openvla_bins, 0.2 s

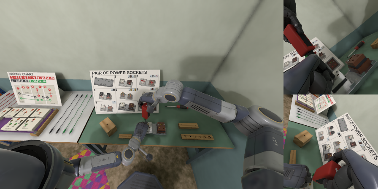R 25 85 556, 1 69 72, -75 -47 46, 36, tips 15 20 124, 24 70 125, 6 71 125, -10 43 56, -22 42 51. L 39 229 667, 29 11 95, -32 95 -1, 0, tips 21 -44 80, 17 -50 125, 6 -44 74, -10 -40 66, -22 -38 60. Base. Camera 693, 0 -71 -70

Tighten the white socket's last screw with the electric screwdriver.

128 128 128 129 121 121 56 128 128 128 128 128 128 128 128 128 128 128 128 128 128 128 128 128 128 128 128 128 0 128 128 128 128 128 128 128 128 128 128 128 128 128 128 128 128 128 128
